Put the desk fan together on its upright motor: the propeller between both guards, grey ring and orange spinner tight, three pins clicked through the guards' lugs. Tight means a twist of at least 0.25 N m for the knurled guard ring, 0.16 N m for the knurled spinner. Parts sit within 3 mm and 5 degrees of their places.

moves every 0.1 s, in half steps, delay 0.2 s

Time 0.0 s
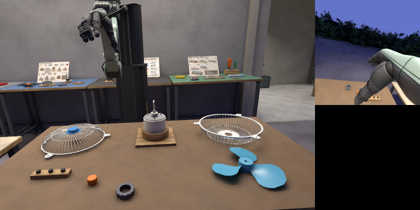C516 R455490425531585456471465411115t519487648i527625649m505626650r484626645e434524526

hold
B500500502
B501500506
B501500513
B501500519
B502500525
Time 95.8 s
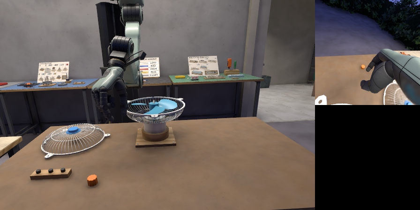C516 R463551397519598489441503420021t520528648i520584650m508552589r486548579e465537506

R465566433503482515500
R467564437503482515500
R470558442502484513500
R473554448500486512500
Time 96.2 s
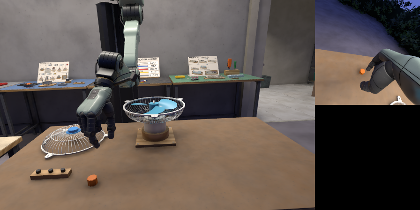C516 R455564384511599496452502412026t519525649i520587650m508552589r486549580e462531496

R481542460500488510500
R488528476499492506500
R496514489
R502504498498500502500
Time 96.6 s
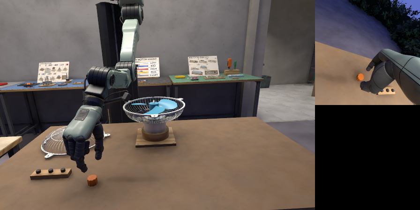C516 R447577371501600501464501407026t519525649i520587650m508552589r486549580e459523486

R504500501
hold
hold
hold
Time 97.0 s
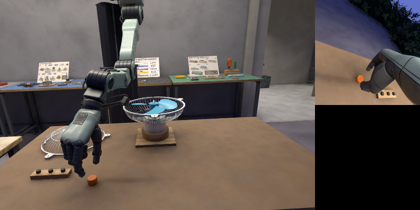C516 R446578369500600500465500406026t519525649i520587650m508552589r486549580e459522485

R500514500
R502528500
R502540500
R502544500t500502500i500497500
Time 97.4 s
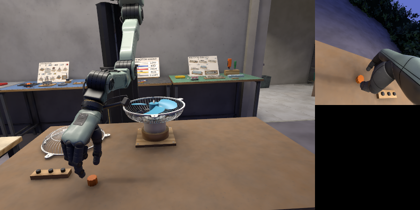C516 R446579369500600500465500406026t519525649i520587650m508552589r486549580e459522485

R500538500t500506500i500494500
R500524500i500494500
R500510502t500505500i500493500
Rt500504500i501493500
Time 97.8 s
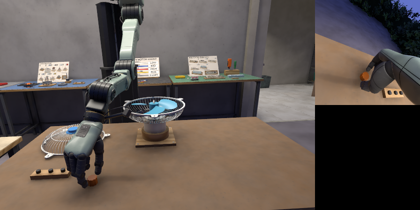C516 R447588369500600500465500406024t519526649i520586650m508552589r486549580e459521484

Rt500504500i501493500
Rt500504500i501493500
Rt500503499i500495498
Rt501509498i501490497m500500497r500500497
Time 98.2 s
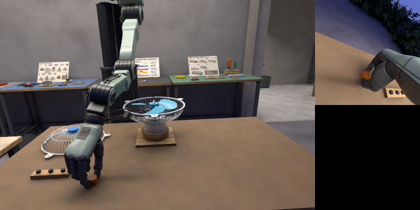C516 R447590369499600500465500406013t519532649i521577651m507552589r486549580e459521485

Rt502516496i502486495m501500496
Rt502516496r500500496
Rt502517496i502485496m500500496r500500497
R500490500m500500496r500500497e498488498
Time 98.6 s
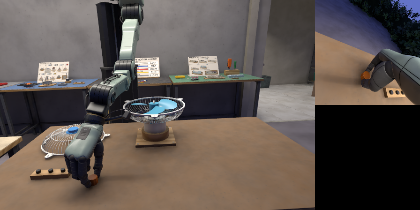C516 R447590369500600500465500406012t519533649i521575650m508552587r486549577e459521485

R500474500m500500496r500500497e498472498
R500458500m500500496r500501497e498460498
R500450500m500500496r500501497e500458500
R502450500e500458500
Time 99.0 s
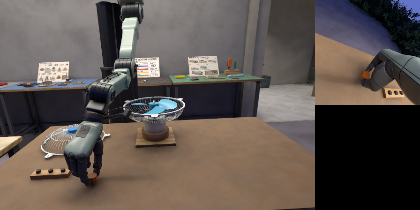C516 R447587369500600500465500406011t519534649i521575651m508552582r486549573e459518485

R502458500m500501497r500501497e500458500
R500470500e498458498
hold
Rt503516496m500501499r500501499
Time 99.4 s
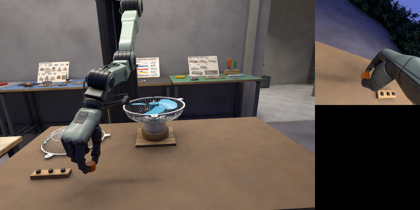C516 R447576369500600500465500406011t519534649i521575651m508553577r486550570e459509485

hold
hold
hold
R508490512500496500500
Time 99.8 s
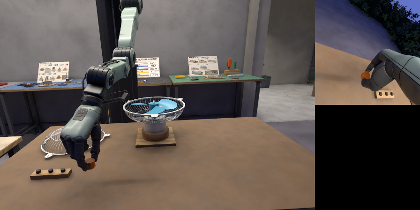C516 R447575369500600500465500406012t519534649i521575651m508554576r486551568e459506484

R516478525500494500500
R523468539500492500500
R530460546500488500500
R535456553502486498500
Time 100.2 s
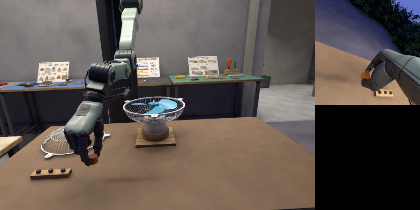C516 R449572373499600500468499405012t519534649i521575651m508554576r486552568e460509488

R538450560502486498500
R541444564502484500500
R546440569502482500500
R548438574502482498500
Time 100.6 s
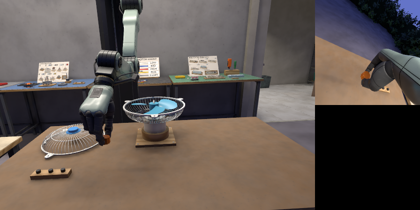C516 R456563383500600499476499403012t519534649i521575651m508554576r486552568e462518499

R548440574502482498500
R550442574502482498500
R551452578504480499500
R552464583504480501500
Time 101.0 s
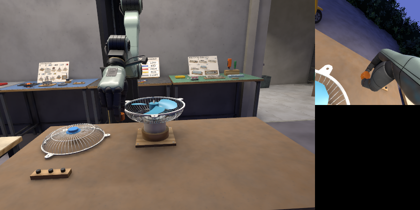C516 R466549399500600499490499401012t519534649i521575651m508554576r486552568e464524511

R558476586502478500500
R559486588502478498500t504516496
R559494590504478499500
R557498590504478499500
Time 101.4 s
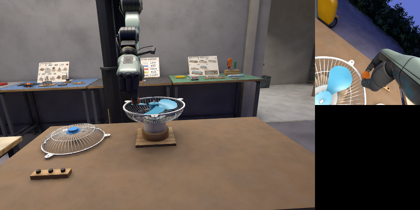C516 R479541420499600498507499400012t519534649i521575651m508554576r486552568e467529522

R556502585502478498500
R549506576502482498500
R528514546502490498500
R510518514
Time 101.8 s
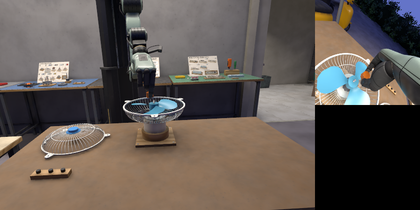C516 R492540439500600499523499403012t520534649i521575651m508554576r486552568e468532536

R502512498502498500500
R500504498
hold
R500500502500500498500
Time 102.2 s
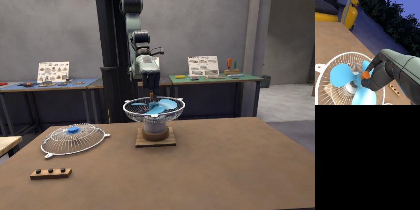C516 R494543443499600500526500403012t520534649i521575651m508554576r486552568e467533541

hold
hold
R500500498
hold
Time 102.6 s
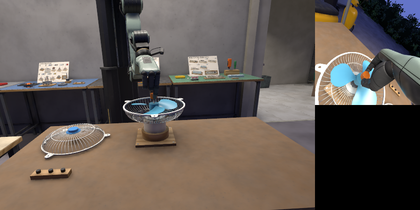C516 R494543443500600500526500404012t520534649i521575651m508554576r486552568e467533541

hold
hold
hold
hold
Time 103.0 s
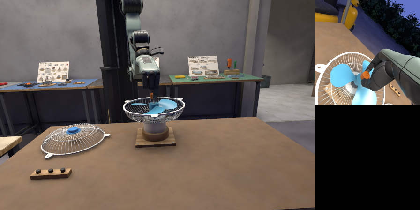C516 R494543443500600500526500403012t520534649i521575651m508554576r486552568e467533541

R498502498
R498504498
R500506500
R500510500
R500512500
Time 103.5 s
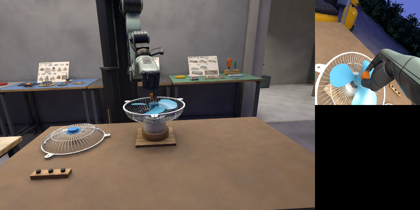C516 R494543443500600500526500403012t520534649i521575651m508554576r486552568e467533541

R500512500
R500510500
R500510500
R500508500
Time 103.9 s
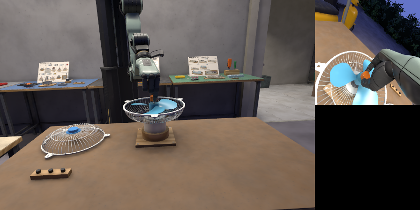C516 R494546443500600500526500403012t520534649i521575651m508554576r486552568e467533542

R500506500
hold
R500500500
hold
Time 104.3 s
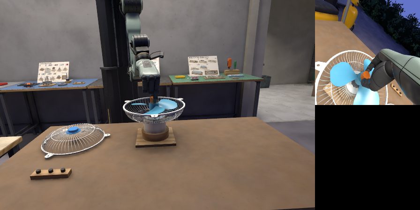C516 R494547443500600500526500403012t520534649i521575650m508554576r486552568e467533543

hold
hold
hold
Rt501516496
R500500500500502500500t502519495i503482494
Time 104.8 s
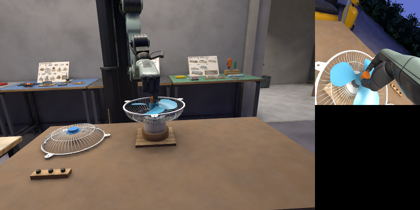C516 R494547443500600500526500403012t520534649i521575651m508554576r486552568e467533543

R500500500500516500500t502525492i504476491
R500502500500532500500t503526492i504475491
R500500502500538502500t504527491i505474490
R498500502500538502500t505527491
R498502502500538500500
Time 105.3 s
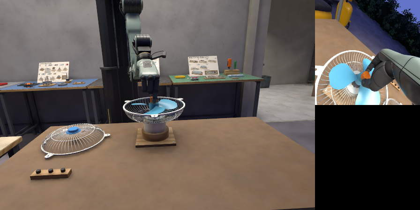C516 R494547443500600500514500401011t518534649i521574650m508554575r486552568e467534544

R500502502500538500500
R500500500500536500500
R500502500502534500500t505520494i501480493
R500502500502522500500t502507498i500493498
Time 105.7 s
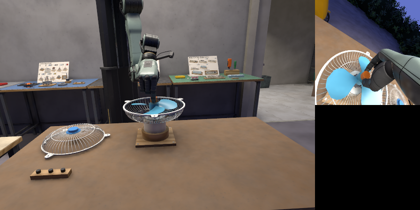C516 R494547443500600499484499401010t517535648i524574651m508554575r486552568e468533543

Rt501500500i500501500
Rt501500500
Rt501500500i500501500
Rt501500500
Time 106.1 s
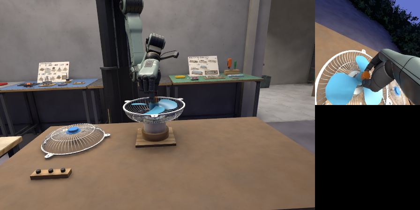C516 R494547443500600500468500405013t517533648i524576651m508554576r486552568e470533541

Rt500497500i500502500
Rt501494500i498508499m500499504r500499503
Rt502494500i497507499m500498508r500499506
Rt502498500i497504499m500498509r500499506
R500498498t501502500i498500500m500500507r500499506
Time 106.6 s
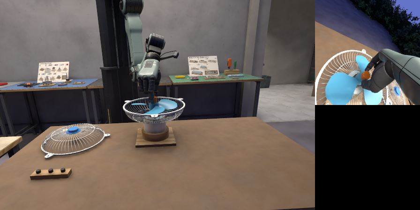C516 R494547443500600500468500405020t518529648i523581650m508553578r486551569e470533541

R499500486500498500500m500500506r500499505
R499502473m500500503r500499505
R517502471500496500500m499500502r500499503
R536502478t502506500
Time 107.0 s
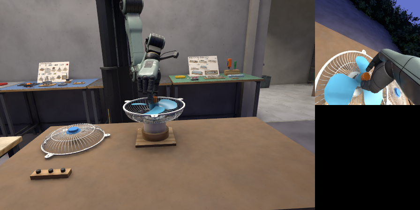C516 R494547441500600500469500405022t518526649i520583650m508552588r486549577e470533540

R540504517498498502500t504510499
R528502560500496502500t503509499m500500501
R492500557500496500500t501502500
R458498529500496498500t500499500
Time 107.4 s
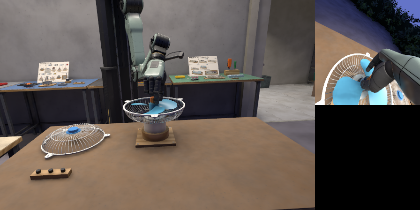C516 R500548440500600500471500404020t519529649i520583650m508552589r486549580e472532538

R444500516t499498500i499499500
R437502513502500500500i497493499
R449502481500498500500i499487498
R474498442i500491498
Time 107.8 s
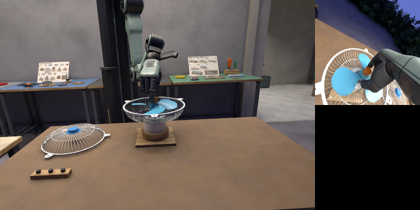C516 R493548448500600500475500403022t520530648i520591651m508552590r486548580e468534546

R513498448500498502500i500499500
R544502471502496502500
R556502484500496500500
R557498490t510504501i500501500
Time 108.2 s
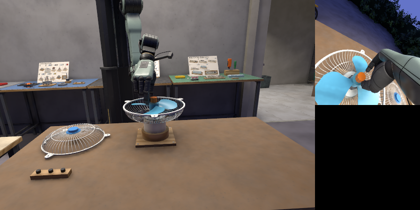C516 R490548440500600500477500403020t514528648i520582650m508552590r486548580e469533541

R546500525498498500500t513511500
R526502560500496500500t508511499
R487502550t501503500
R455498524500496500500t498499500
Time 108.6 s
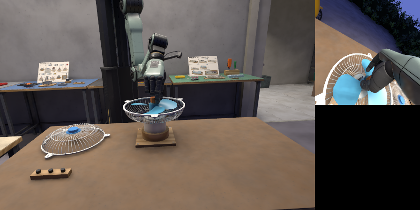C516 R501548443499600500479500402019t521529649i520583650m508552590r486548580e471533539

R443498514500496500500t497498500
R439502511i499493499
R454500475502498500500i499487498
R478498439i500491499
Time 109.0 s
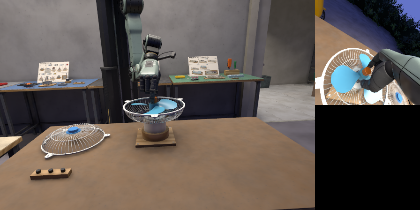C516 R492548448500600500482500402023t520530649i520591651m508552590r486548580e467534547

R515500448500498500500i500499500
R545502476500496500500
R557500490
R558500496498498500500t509505500
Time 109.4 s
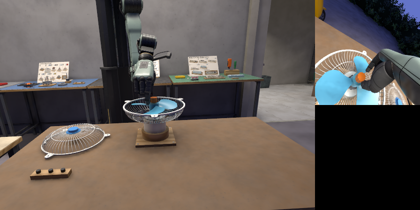C516 R491548439500600501485501401020t514528648i520581650m508552590r486548580e468533541

R546500529498498500500t512511500i499501500
R522502559498498500500t508510499
R483500550500496500500t501502500
R453498522500496500500t498499500
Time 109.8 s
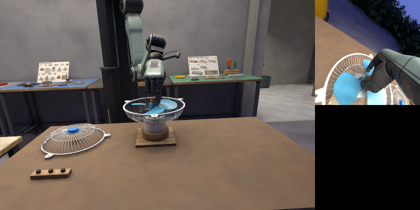C516 R501548443499600500487500401018t521530649i520582650m508552590r486548580e470533540

R441500510500496500500
R436502505502498500500i498493499
R456500472i500487498
R485498438500498500500
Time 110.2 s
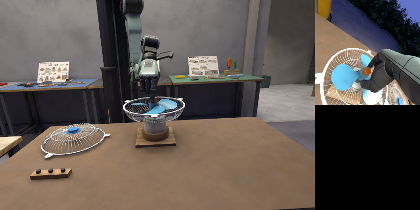C516 R492548447500600500491500400022t520530648i519591651m508552590r486548580e467534548

R521500449i500499500
R546502480500498502500
R556500494500496500500
R559498500498496500500
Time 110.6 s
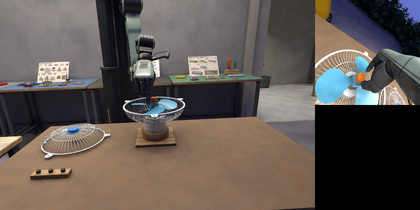C516 R491548439500600501492501400021t514527648i520582650m508552590r486548580e468533541

R543500530498498500500t512511500
R517502562500498500500t508511499
R481502549500496500500t501502500
R452498518t498499500
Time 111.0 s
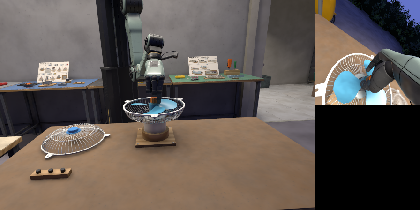C516 R501548444499600500495500400019t521530649i520583650m508552590r486548580e470533541

R440498503500498498500
R435502500502498500500
R457502470502498500500t499499500i499488498
R489498437500498500500i500492499
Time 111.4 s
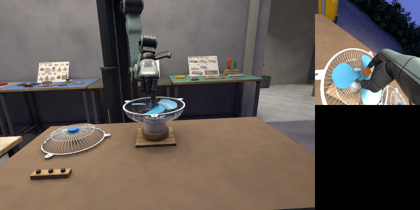C516 R492548447500600500498500400022t520530648i520591651m508552590r486548580e466534548

R525500452500498502500i500499500
R548502484500498502500
R557500498500496500500
R558498504498496498500t509505500
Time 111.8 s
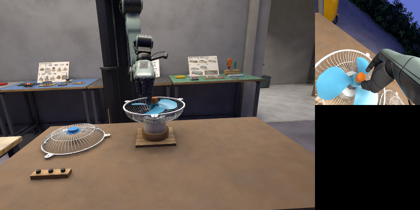C516 R491548439499600501500501400020t515528648i520582650m508552590r486548580e468533541

R539500533498498500500t512511500
R511502563500498500500t507510499
R477500547500496500500t501502500
R451498513t498499500
